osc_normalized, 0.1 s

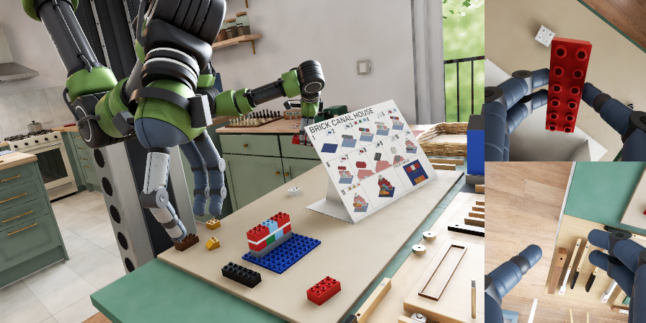R 600 -319 316, 0 0 -100, -33 94 0, 45, tips 0 -32 145, 12 30 146, -12 31 146. L 239 431 204, -27 3 -96, -42 89 15, 25, tips 0 21 144, 12 -21 147, -12 -21 146. Base. Camera 921 -531 467, -70 67 -25, 71 68 -17

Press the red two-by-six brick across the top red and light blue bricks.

[0.000, 0.000, 0.000, 0.000, 0.000, 0.000, 0.28, 0.000, 0.000, 0.000, 0.000, 0.000, 0.000, 0.000, 0.000, 0.000, 0.022, -0.146, 0.021, -0.033, -0.010, -0.118, 0.84, 0.000, 0.000, 0.000, 0.000, 0.000, 0.000, 0.000, 0.000, 0.000, 0.000, 0.000, 0.000]
